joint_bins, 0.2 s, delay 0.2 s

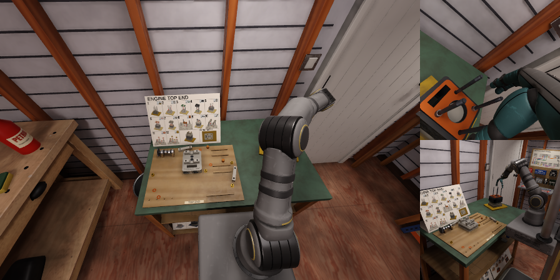R joints 0 37 -51 82 55 45 -48, 537 -286 247, -2 -3 -100, 95 -32 -1, 81, tips 13 -10 103, 18 89 104, 3 90 105. Torso joints 576. Base. Camera 17 153 744, 65 -4 -76, -6 -100 0

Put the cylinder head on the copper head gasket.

122 121 133 138 126 129 117 180 128 133 129 128 121 128 128 120 128 128 128 128 128
